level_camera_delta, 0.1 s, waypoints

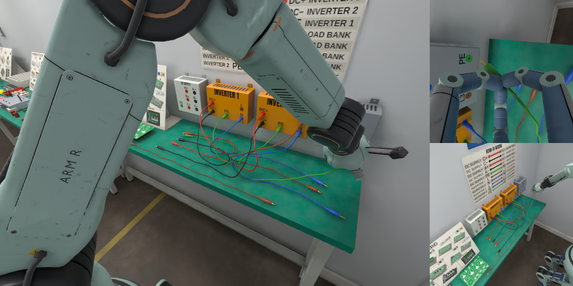R 342 380 409, 56 74 38, -67 67 -32, 0, tips 0 -6 130, 8 3 133, -8 3 133. Camera 519, -4 58 81, 100 6 0

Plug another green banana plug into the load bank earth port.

R522496513493465500501t500510493i482491484m518491484
